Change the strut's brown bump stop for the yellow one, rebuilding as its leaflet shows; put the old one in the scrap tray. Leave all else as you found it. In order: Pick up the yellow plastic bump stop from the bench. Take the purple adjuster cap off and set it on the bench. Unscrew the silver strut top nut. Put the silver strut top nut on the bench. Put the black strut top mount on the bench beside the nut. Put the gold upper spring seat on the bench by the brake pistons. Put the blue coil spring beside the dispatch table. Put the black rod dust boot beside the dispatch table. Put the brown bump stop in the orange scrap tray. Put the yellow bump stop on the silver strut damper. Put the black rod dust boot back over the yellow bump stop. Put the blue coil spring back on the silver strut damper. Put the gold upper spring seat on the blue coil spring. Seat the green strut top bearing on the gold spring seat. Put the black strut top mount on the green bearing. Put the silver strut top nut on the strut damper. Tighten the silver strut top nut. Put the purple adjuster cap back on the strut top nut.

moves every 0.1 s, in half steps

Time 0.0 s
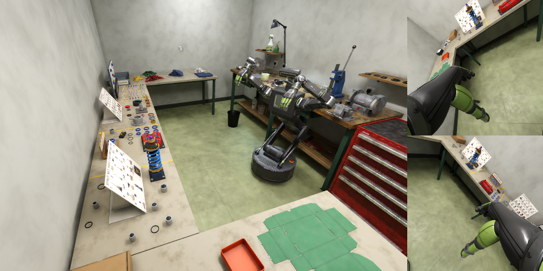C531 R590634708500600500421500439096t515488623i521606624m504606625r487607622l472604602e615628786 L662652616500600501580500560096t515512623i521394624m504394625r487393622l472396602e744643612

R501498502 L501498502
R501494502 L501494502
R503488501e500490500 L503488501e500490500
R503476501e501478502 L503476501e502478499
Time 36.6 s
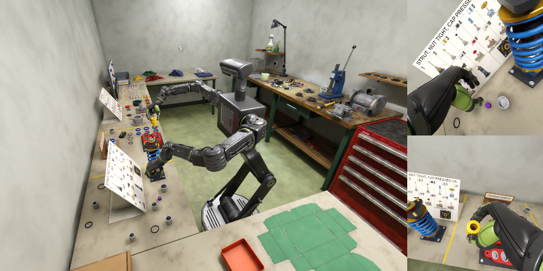C531 R409656569508587451401500484031t514522624i524567625m506569625r490543556l478542551e491620643 L430694464500600499600500502030t515476624i524431625m506431625r490460566l479461559e511627415

Re497504499 L493412543502534499500e489452511
L492412544500534500500
L490408545500536500500
L491412542499536498500
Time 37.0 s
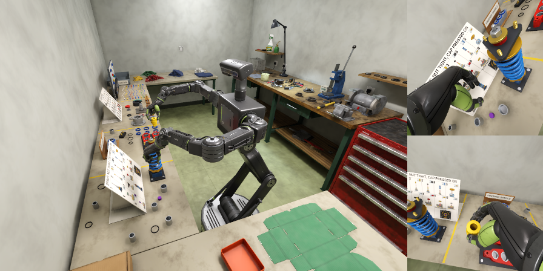C531 R409656569508587451401500484031t514522624i524567625m507569625r490543556l478542551e491621643 L427675474500600500597500476030t515476624i524431625m506431625r490460566l479461559e508617418

L491410542500536500500
Rt503521495 L493412542502536499500
L493410542502536499500
L493412542500534500500e476470542
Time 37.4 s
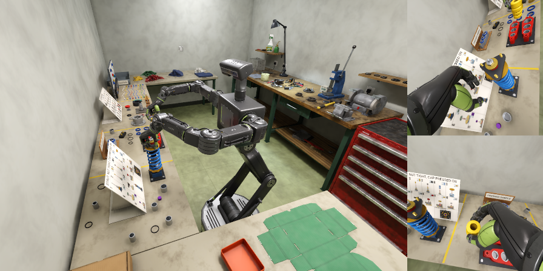C531 R409657569508587451401500484031t515522624i524567625m506568625r490543556l478542551e491621643 L424655484500600500587500451030t515476624i524431625m506431625r490460566l479461559e505611423

L493412543500534500500e474466549
L493414542500534500500
L490426547501534502500
L488444556501534502500
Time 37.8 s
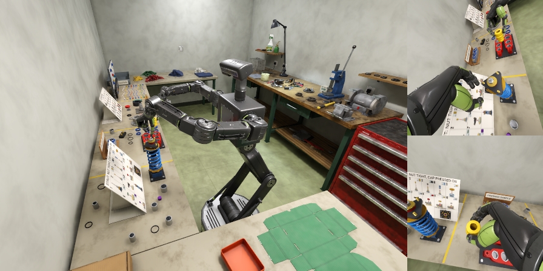C531 R409657569508587451401500484031t515522624i524567625m506568625r490543556l478542551e491621643 L422637494500600500571500430030t515476624i524431625m506431625r490460566l479461559e499605435

L487474561500532500500
L487506561500532500500
L492540544500532500500e476518559
L497568519500530500500e485528532
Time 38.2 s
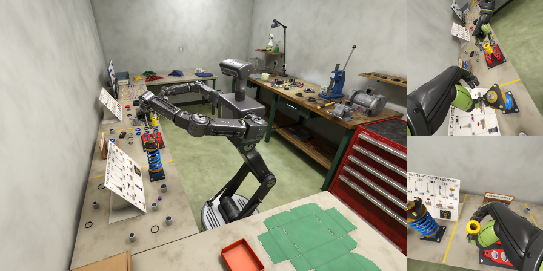C531 R409657569508587451401500484031t515522624i524567625m506568625r490543556l478542551e491621643 L418638507501600500552500414030t515476624i524431625m506431625r490460566l479461559e493607449

L501578502501524502500e487544511
L505582496501516502500e491548499
L505574496500508500500e494544500
L504558499e496538501
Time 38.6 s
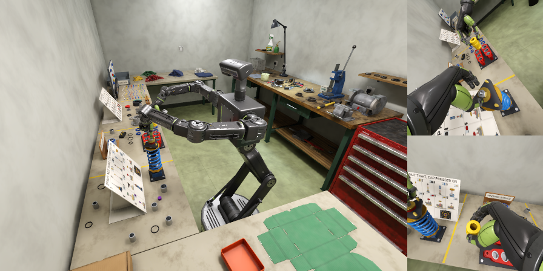C531 R409656569508587451401500484031t515522624i524567625m506568625r490543556l478542551e491621643 L418655507500600500540500408030t515476624i524431625m506431625r490460566l479461559e491616449

L504536500
L504512500501500502500
hold
hold
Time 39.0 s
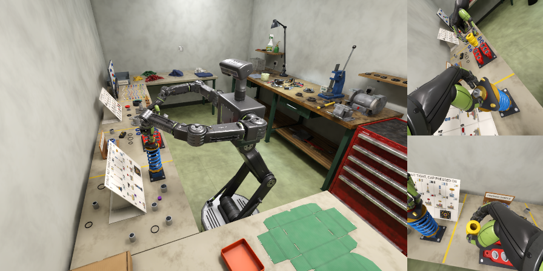C531 R409657569508587451401500484031t515522624i524567625m506568625r490543556l478542551e491620643 L418660507500600500540500408030t515476624i524431625m506431625r490460566l479461559e491619448

hold
L503494497t500495500i500504500m500504500
L504490499
Lt500495500i500504500m500505500
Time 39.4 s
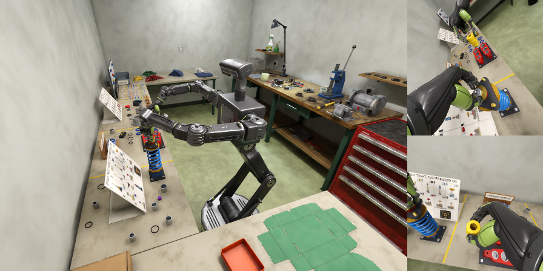C531 R409657569508587451401500484031t515522624i524567625m506568625r490543556l478542551e491620643 L418659507500600500540500408024t515473625i524434625m506434625r490460566l479461559e491619449

Lt500501500i500504500m500505500
Lt500500499i500504500m500505500
Li500504500m500505500
Li500505500m500505500
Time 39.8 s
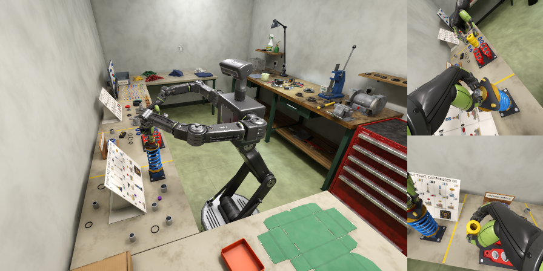C531 R409657569508587451401500484031t515522624i524567625m506568625r490543556l478542551e491620643 L418659507500600500540500408020t515474624i524439625m506439626r490460566l479461559e491619449

Li500505500m500499500
Lt500500501i500505500
Lt501488497i499504498m500506497r500500499l500500499
L503498497500496500500t502477493i498509496m500512495r500500497l500500497
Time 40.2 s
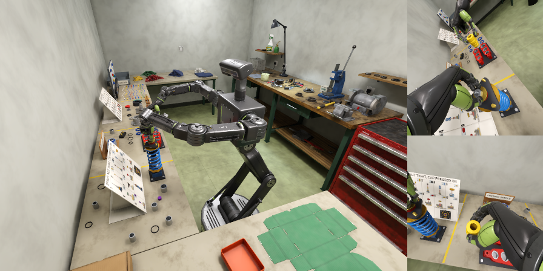C531 R409657569508587451401500484031t515522624i524567625m506568625r490543556l478542551e491620643 L418659507500600500540500408017t515473624i524441625m506440625r490460565l479461559e491619449

L503498497500490500500t502484495i498506497m500509497
L503496497500476500500t502482495i498508497m500509497r500500497
L501496497498460501500t503480493i498510496m499511495r500500497l501499498
L504496499501452502500t503478493i498511496l501499498
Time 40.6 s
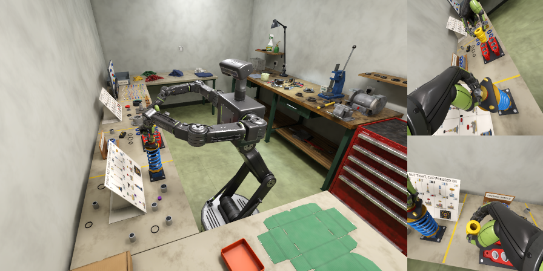C531 R409657569508587451401500484031t515522624i524567625m506568625r490543556l478542551e491620643 L418659507500600500559500420015t514471624i524441625m506442625r490460561l479460555e492617445

L504496499501448502500t504476492i497513495m499512495r500500497l501499498
L502496499500444500500t506476492l500500498e507462495
Rt503521495 L502496499500444500500t508474491i497514495m500513495r500499497l500500498
L504496499500444500500t510471489i497515495m499514494l500500498
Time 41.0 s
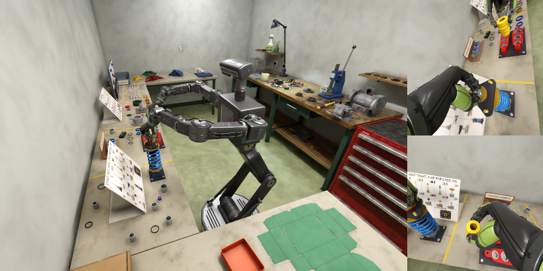C531 R409657569508587451401500484031t516522624i524567625m506568625r490543556l478542551e491621643 L418659507500600500586500449013t508470623i524443625m507441625r491459558l479460553e495610442

L503496497500444500500t513468487i497515494m499516492l500499498
L503496497500442500500t515468487m498517491r499499498e500462528
L503496497500442500500t516468486
L503496497500444500500t517468486r499499499l500499499
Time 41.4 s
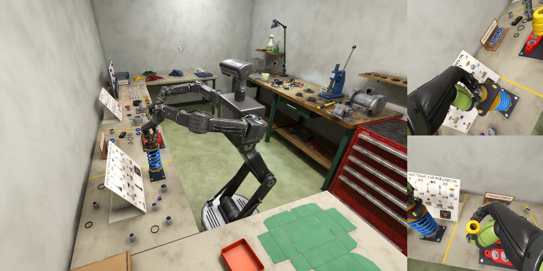C531 R409657569508587451401500484031t516522624i524567625m506568625r490543556l478542551e491621643 L418659507500600500599500489012t514470624i523441625m503446624r490458556l478459551e495602446

L504496500501448502500t512468486i497517492m502512494r500498499
L503496503501468502500t507468486i497520491m503508496
hold
Lt502468486
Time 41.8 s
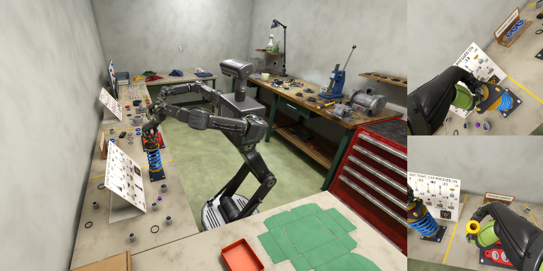C531 R409656569508587451401500484031t516522624i524567625m506568625r490543556l478542551e491621642 L418659505499600499600501509012t520470624i525440626m506447623r490457556l478458551e494600450

hold
L503498501500500500500
Lt500468486
L503498501
hold
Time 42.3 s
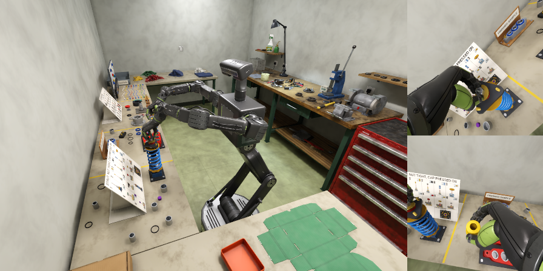C531 R409657569508587451401500484031t516522624i524567625m506568625r490543556l478542551e491621643 L418659505499600498600501509012t519470624i525440626m506447624r490457556l478458551e494600451

L503498497500500500500
hold
hold
Lt499468486m499507496
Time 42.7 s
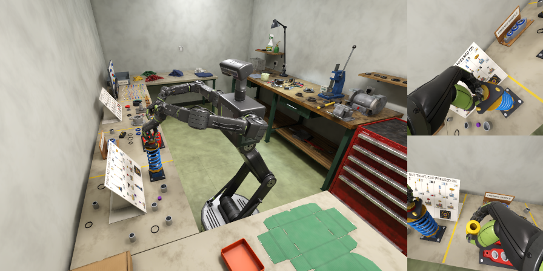C531 R409657569508587451401500484031t516522624i524567625m506568625r490543556l478542551e491621643 L418659505499600498600501510012t519470624i525440626m506447624r490457556l478458551e494599450

L503498497500500500500
hold
hold
hold
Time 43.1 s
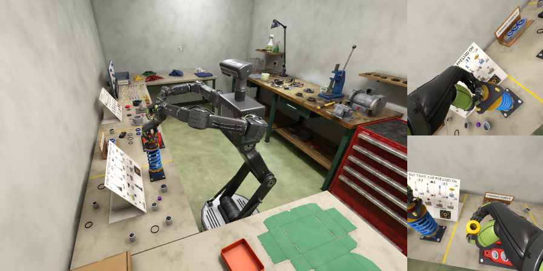C531 R409657569508587451401500484031t516522624i524567625m506568625r490543556l478542551e491621643 L418659506499600498600502510011t517470624i525440626m505446624r490457556l478458551e494599451

hold
Lt500482494i497512496m500504498
Rt501521495 Lt500498500i500501500m500501500
Lt500502500i500498500m500498500
Lt500504500i500496500m500496500
Lt499508499i500491499m500487500r500501502l500501501
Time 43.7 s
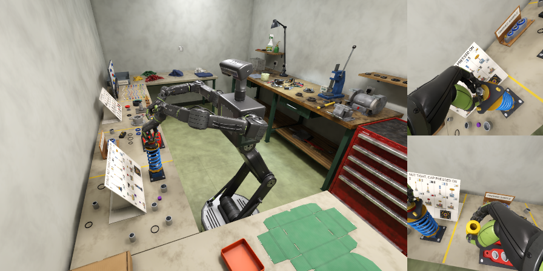C531 R409657569508587451401500484031t516522624i524567625m506568625r490543556l478542551e490621642 L418659505499600498600502510016t517473624i526438626m505445624r490457556l478458551e494599450

Lt499515500i499484499m500480501r500502504l500502504
Lt499509500i499488499r500504505l501503504
Li499494500m501490501r500502506l501502505
Lt499499500i499499500r500500504l500500503
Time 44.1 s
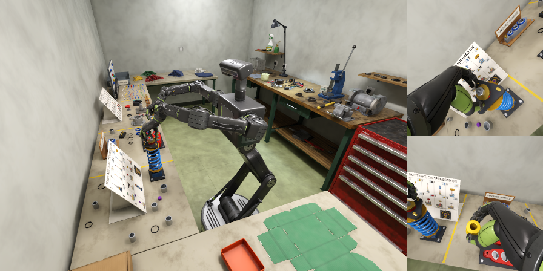C531 R409657569508587451401500484031t516522624i524567625m506568625r490543556l478542551e491621643 L418659505499600498600501510044t516484624i525424625m506425625r490460561l479461555e494599450

Lr500499503l500500503
L501498502502500499500r500500502
L497498508504502499500r500500502l501500502
L491496510504502499500r500500502e491522510
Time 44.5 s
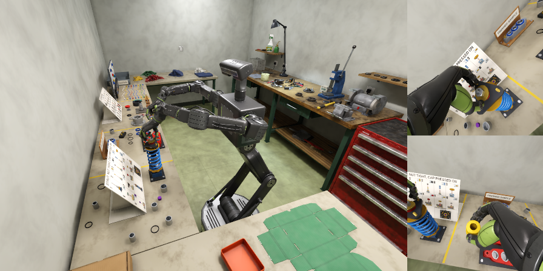C531 R409657569508587451401500484031t516522624i524567625m506568625r490543556l478542551e491621643 L417659506500600499600501509044t515483624i524424625m506424625r490460564l478461558e494600451

L489496504e490526508
L488498498l500500501e492524507
L490498497e494520507
L489498500e494520511
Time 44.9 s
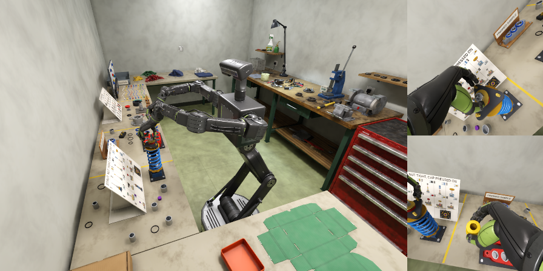C531 R409657569508587451401500484031t516522624i524567625m506568625r490543556l478542551e491621643 L415659507500600500600500509047t515486624i524424625m506424625r490459566l479461559e492605452

L488498507e491518521
L485498512t501494500e491518525
L483498511t502491500e492518524
L482498503t502488500e496518517
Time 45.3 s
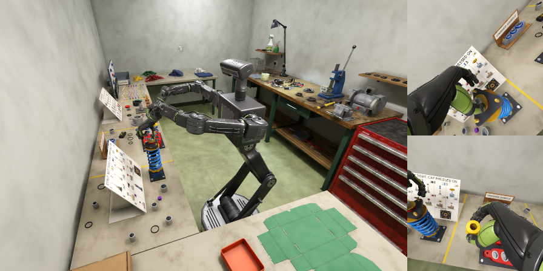C531 R410656569508587451401500484031t516522624i524567625m506568625r490543556l478542551e490621642 L412659509500600500600500509052t516490624i524424625m506424625r490459566l479461560e491609456

L484500493t500487500e495518510
L487498484t498488499e496512506
L493498477t496491499
L501496474
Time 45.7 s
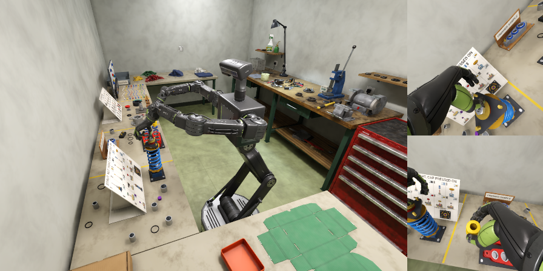C531 R409657569508587451401500484031t516522624i524567625m506568625r490543556l478542551e490621643 L408659508500600500600500509037t520476624i524424625m506424625r490459566l479461560e490611456

L509496473t494500500
L513498480t494504500
L519500488t496507501
L519498495t498508501
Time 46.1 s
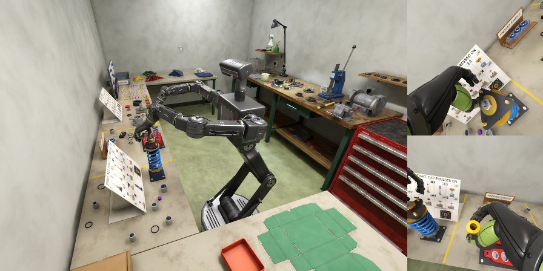C531 R409656569508587451401500484031t516522624i524567625m506568625r490543556l478542551e491621643 L410659503500600500600500509035t512474623i524424625m506424625r490459566l479461560e491611452

L519498503t500510501
L518498512t502511501
L516498519t504511501
L510498524t506510501
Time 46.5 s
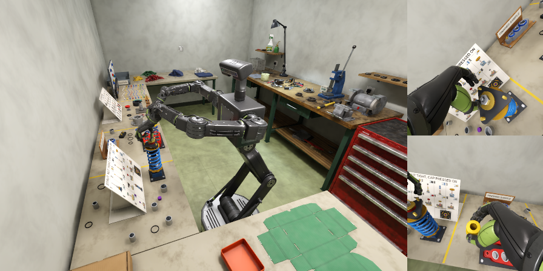C531 R409656569508587451401500484031t516522624i524567625m506568625r490543556l478542551e491621643 L412659504500600499600500509043t508482624i524424625m506424625r490459566l479461560e492610451

L502498527t509507501
L496498523t511501501
L490498517t510495501
L485498506t507491500
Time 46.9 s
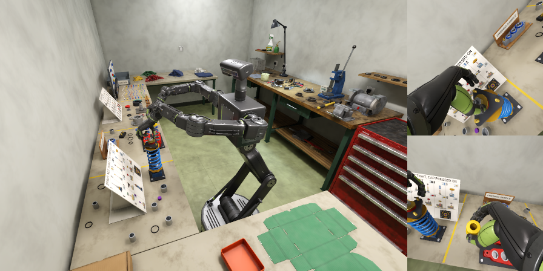C531 R410656569508587451401500484031t516522624i524567625m506568625r490543556l478542551e491621643 L411659509500600500600500508054t517493625i524424625m506424625r490459566l479461560e490611455

L485498495t504490500
Rt500521495 L490498485t500491499
L496496480t498494499
L499496477t495495499
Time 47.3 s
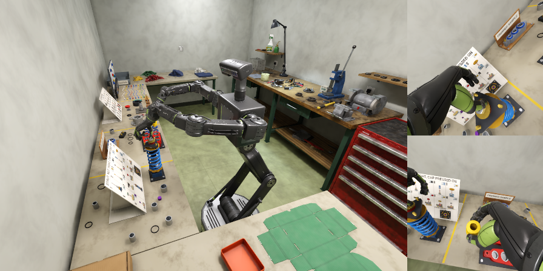C531 R409657569508587451401500484031t515522624i524567625m506568625r490543556l478542551e491621643 L409659508500600500600500509044t524483624i524424625m506424625r490459566l479461560e490612456

L505496474t492496500
L511496474t490499500
L517496478t488504501
L523500487t488509501
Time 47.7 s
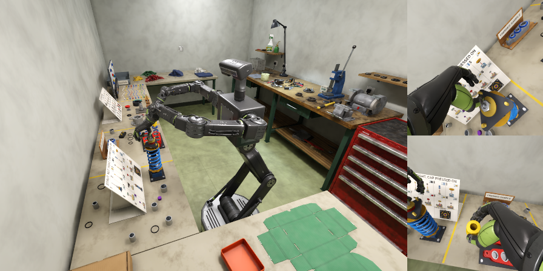C531 R409657569508587451401500484031t514522624i524567625m506568625r490543556l478542551e490621643 L409659504499600500600501509033t518472623i524424625m506424625r490459566l479461560e491611452

L524500501t491512501
L520498513t495513501
L515498522t500511501e499492513
L507498523t503507501
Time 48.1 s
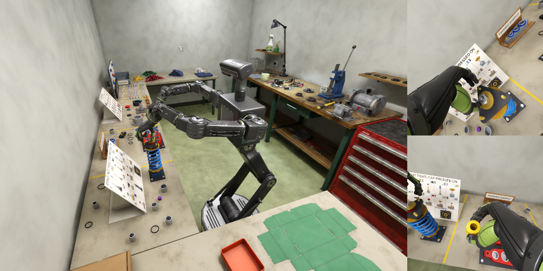C531 R410656569508587451401500484031t514522624i524567625m506568625r490543556l478542551e491621643 L413659505500600500600500509046t506485624i524424625m506424625r490459566l479461560e492610451

Rt503521495 L500498522t506503501
L494498517t508499501
L490498513t510495501
L484496504t509491500
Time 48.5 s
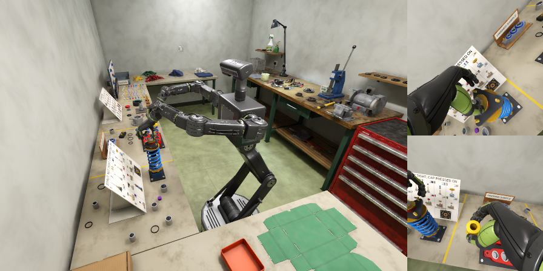C531 R410656569508587451401500484031t516522624i524567625m506568625r490543556l478542551e491621643 L412659509500600500600500509055t512494625i524424625m506424625r490459566l479461560e491610455

L483496496t507488500
L488498485t503486499
L493498477t500487499
L498496473t497490499
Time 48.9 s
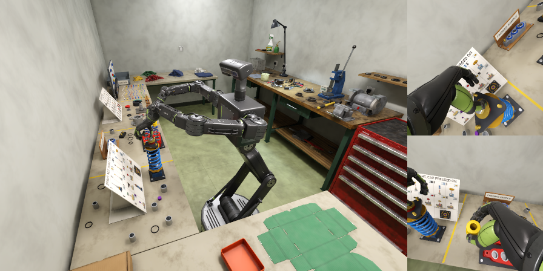C531 R409657569508587451401500484031t516522624i524567625m506568625r490543556l478542551e491621643 L409659508500600500600500509044t522482624i524424625m506424625r490459566l479461560e490611456

L503496471t494494500
L511498472500500500500t491499500
L518498480t490504501
L522500489t491509501
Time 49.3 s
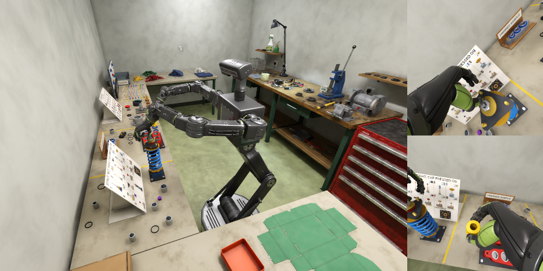C531 R409657569508587451401500484031t516522624i524567625m506568625r490543556l478542551e490621643 L409659504500600500600500509032t517471623i524424625m506424625r490459566l479461560e491611452

L522500500t494512501
L519498510t497513501
L516498519t501513501
L510498524t503511501
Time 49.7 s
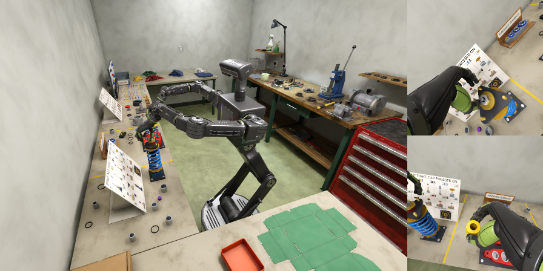C531 R409656569508587451401500484031t516522624i524567625m506568625r490543556l478542551e491621643 L412659504500600500600500509042t506480623i524424625m506424625r490459566l479461560e492610451

L503498525t507509501
L496498523t511503501
L490498517t512498501
L485498506t510493501
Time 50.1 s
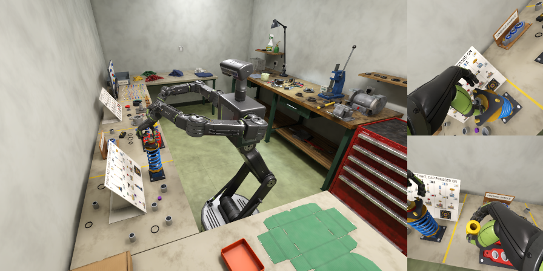C531 R410656569508587451401500484031t516522624i524567625m506568625r490543556l478542551e491621643 L412659509500600500600500508055t514494624i524424625m506424625r490459566l479461560e490611455

L485498495t506490501
L488498485t502489500
L494498479t499491500
L501496476t496493500
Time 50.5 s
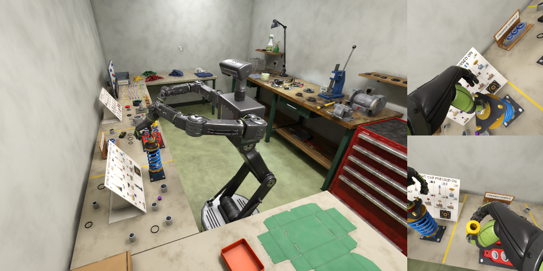C531 R409657569508587451401500484031t516522624i524567625m506568625r490543556l478542551e491621643 L408659508500600500600500509045t523484625i524424625m506424625r490459566l479461560e490612456

L507496474t493495500
L511498474e504492483
L517498478t489503500
L523500487t488509500
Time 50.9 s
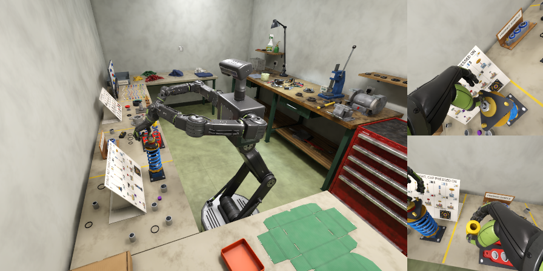C531 R409657569508587451401500484031t516522624i524567625m506568625r490543556l478542551e491620643 L409658504500600500600500509032t520471623i524424625m506424625r490459566l479461560e491610452

L523502499t490512500
L521500511t494514501
L517498521t499513501
L511498522t502510501
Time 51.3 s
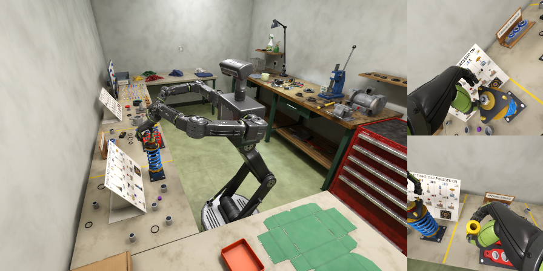C531 R409656569508587451401500484031t516522624i524567625m506568625r490543556l478542551e491621643 L412659504500600500600500509043t507482623i524424625m506424625r490459566l479461560e492610451

Lt506507501
Lt508503501
Lt509499501
Lt509496501
